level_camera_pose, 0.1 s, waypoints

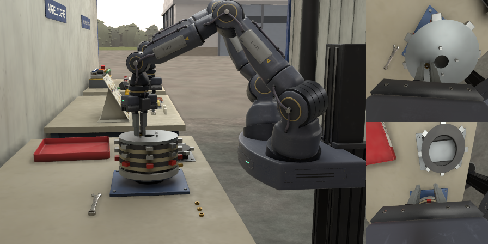R -138 250 1670, 0 100 -1, 99 0 10, 33. L -140 285 1387, 0 100 0, 81 0 59, 12. Base. Camera 1289, 0 18 98, 100 0 0
R466563667500600499599500510033 L465571597500600500581500559012 B500500500

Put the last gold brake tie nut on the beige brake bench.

R466563667500600500600500510033 L465569597500600500581500559008 B501500500
